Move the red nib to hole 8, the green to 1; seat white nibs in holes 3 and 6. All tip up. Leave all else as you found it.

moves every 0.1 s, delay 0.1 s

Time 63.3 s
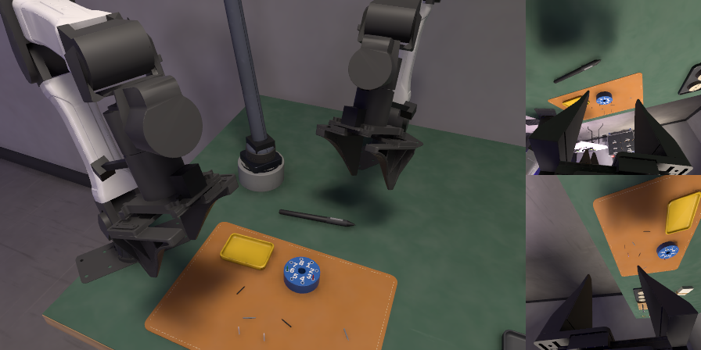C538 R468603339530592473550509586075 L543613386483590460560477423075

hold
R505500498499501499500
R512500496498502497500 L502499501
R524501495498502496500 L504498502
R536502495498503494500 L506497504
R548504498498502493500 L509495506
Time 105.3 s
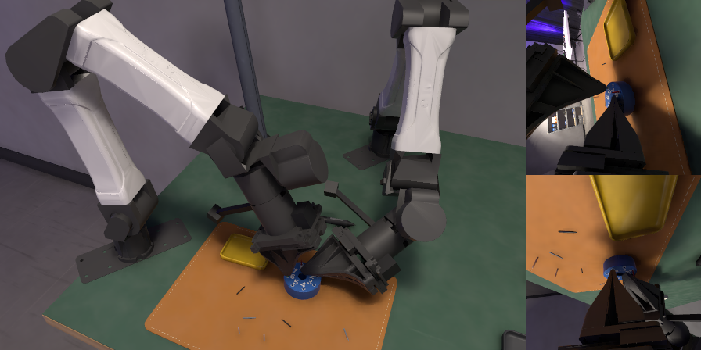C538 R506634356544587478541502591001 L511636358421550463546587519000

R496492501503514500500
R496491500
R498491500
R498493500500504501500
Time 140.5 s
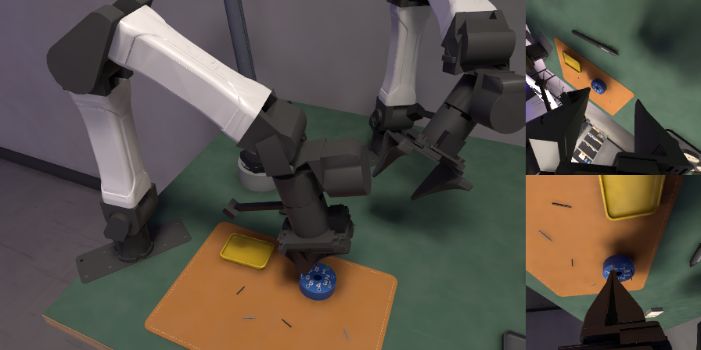C538 R512633356532594489531500595001 L551614384450581471586544473075

R504500500500501499500
R503502501
R502504501
hold
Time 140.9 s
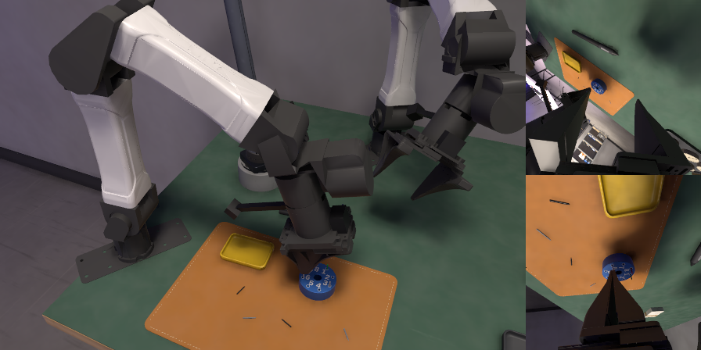C538 R512633355532594489531500595001 L551614384450581471586544473075

R501504500
hold
hold
hold
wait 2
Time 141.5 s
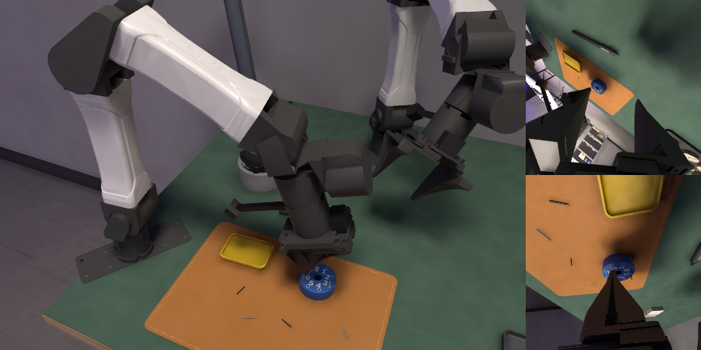C538 R512633355532594489532500595001 L551614384450581471586544473075

hold
R499499501
R497495501501500501500
R497493501
R497493501
hold
R497497502
R497498501500500500500
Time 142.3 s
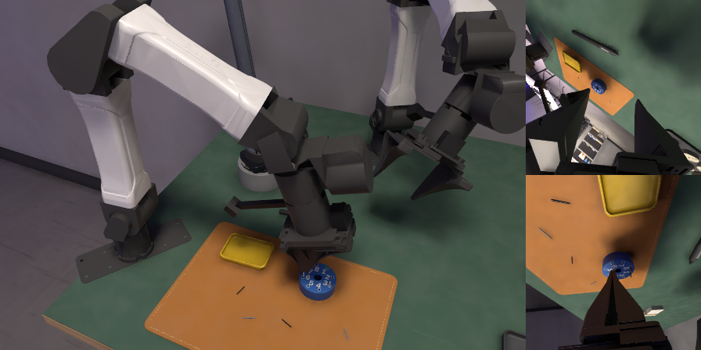C538 R512631356532594489532500595001 L551614384450581471586544473075

R498498501
hold
hold
hold
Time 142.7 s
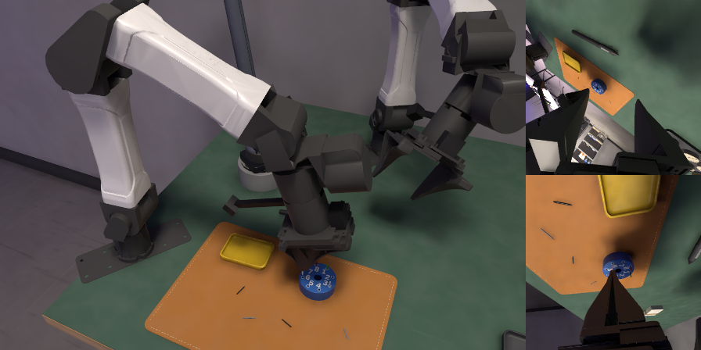C538 R512631356532594489532500595001 L551614384450581471586544473075

R502502500500499499500
R504505499
R505508499
R505509499
R504507499
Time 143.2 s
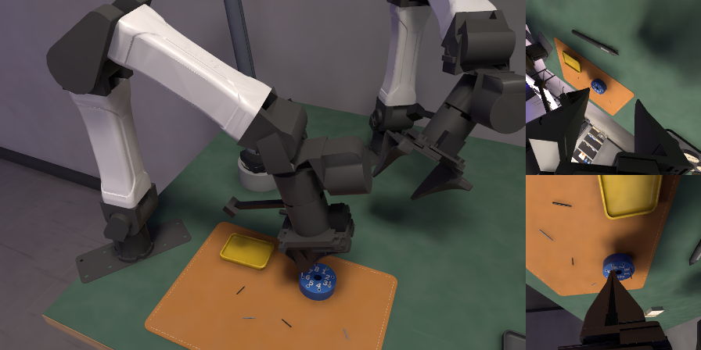C538 R512632356532594489531500595001 L551614384450581471586544473075

R503504499
hold
hold
hold
R503503500
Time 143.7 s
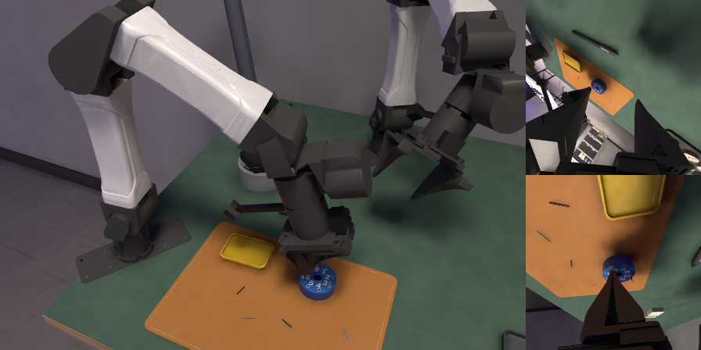C538 R512633356532594489531500595001 L551614384450581471586544473075

R503505499
R503506500
R502505500
hold
hold
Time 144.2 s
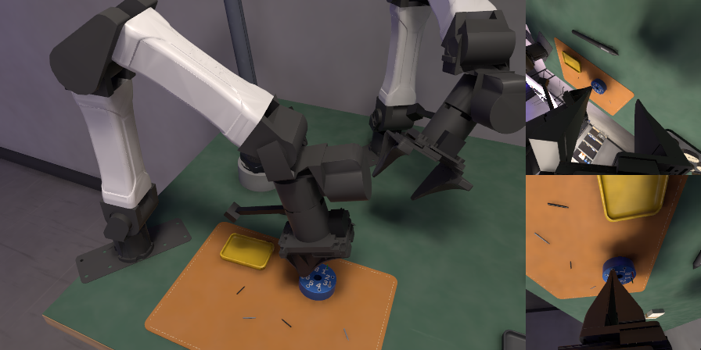C538 R512635356532594489531500595001 L551614384450581471586544473075

R502502500500500499511
hold
hold
hold
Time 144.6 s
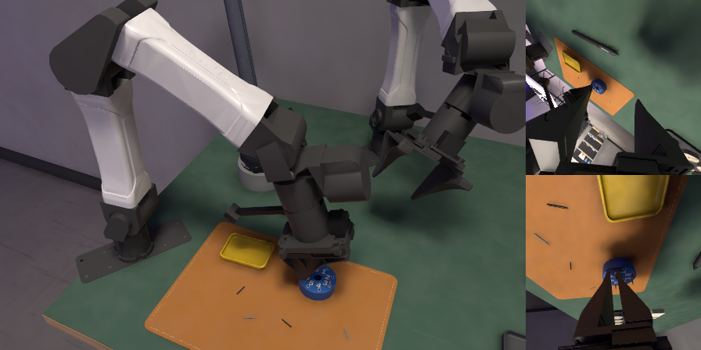C538 R512635356532594489531500595012 L551614384450581471586544473075

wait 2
R498497501500499501500
R494492502501499503500
R492484502
R489477503501500504526
R485473505
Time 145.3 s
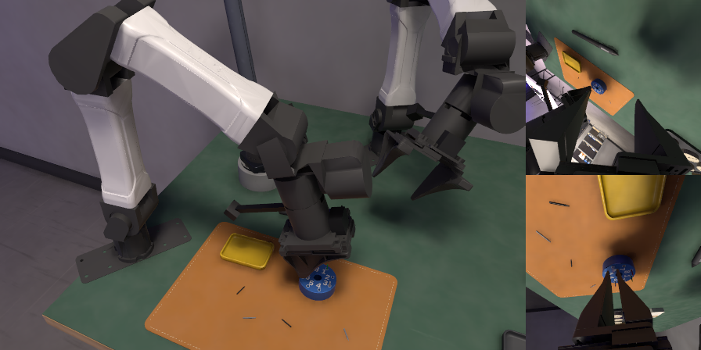C538 R512632356532594489531500595014 L551614384450581471586544473075

R479471506501500504534
R473472508
R469475509501500504516
R469478509
